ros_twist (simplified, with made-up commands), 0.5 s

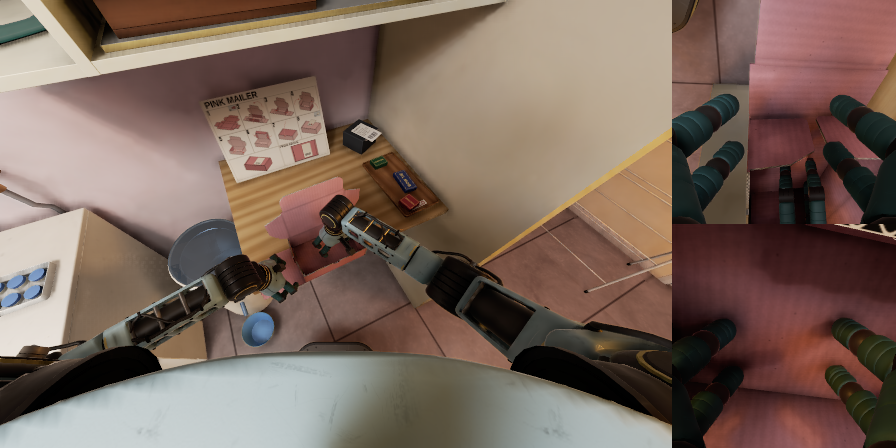R 462 15 880, 10 8 -99, -61 79 0, 61, tips 19 -38 131, 19 39 131, -19 38 131, -19 -38 131. L 329 151 928, 31 -17 -93, 81 56 17, 58, tips 18 37 131, 19 -37 131, -19 -37 131, -19 37 132. Base. Head 0 58. Camera 118 1 1556, 53 0 -85, 0 -100 0

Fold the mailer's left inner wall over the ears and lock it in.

right_twist: {linear: {x: -0.001, y: 0.001, z: 0.000}, angular: {x: 0.00, y: 0.00, z: 0.00}}
right_gripper: {position: 0.058}
right_thumb: {thumb_x: 0.000, thumb_y: 0.000, thumb_z: 0.000}
right_index: {index_x: 0.000, index_y: 0.000, index_z: 0.000}
right_middle: {middle_x: 0.000, middle_y: 0.000, middle_z: 0.000}
right_ring: {ring_x: 0.000, ring_y: 0.000, ring_z: 0.000}
left_twist: {linear: {x: -0.097, y: 0.031, z: -0.169}, angular: {x: 0.28, y: -0.91, z: 0.35}}
left_gripper: {position: 0.059}
left_thumb: {thumb_x: 0.000, thumb_y: 0.000, thumb_z: 0.000}
left_index: {index_x: 0.000, index_y: 0.000, index_z: 0.000}
left_middle: {middle_x: 0.000, middle_y: 0.000, middle_z: 0.000}
left_ring: {ring_x: 0.000, ring_y: 0.000, ring_z: 0.000}
cmd_vel: {linear: {x: 0.000, y: 0.000}, angular: {z: 0.000}}
head: {pan: 0.00, tilt: 0.00}
